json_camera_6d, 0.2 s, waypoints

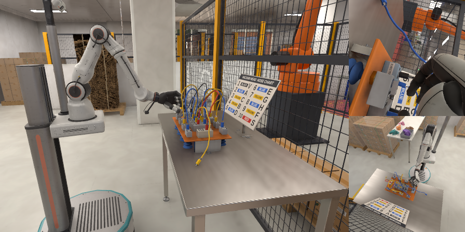R 71 -39 1343, 83 48 -29, 48 -34 81, 17, tips 24 39 155, 24 94 157, 8 62 104, -14 57 92, -31 57 81. Base. Camera 1368, -1 -96 -28
{"arm": {"position": [0.071, -0.039, 1.343], "rotation": [-0.295, 0.809, 0.508, 0.478, -0.335, 0.812], "gripper": 0.017, "thumb": [0.024, 0.039, 0.155], "index": [0.024, 0.094, 0.157], "middle": [0.008, 0.062, 0.104], "ring": [-0.014, 0.057, 0.092], "little": [-0.031, 0.057, 0.081]}, "base": [0.000, 0.000, 0.000]}

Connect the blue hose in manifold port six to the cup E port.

{"arm": {"position": [0.039, -0.064, 1.429], "rotation": [-0.301, 0.650, 0.698, 0.676, -0.371, 0.637], "gripper": 0.018, "thumb": [0.024, 0.039, 0.155], "index": [0.024, 0.094, 0.156], "middle": [0.009, 0.062, 0.105], "ring": [-0.014, 0.057, 0.094], "little": [-0.030, 0.056, 0.083]}, "base": [0.000, 0.000, 0.000]}
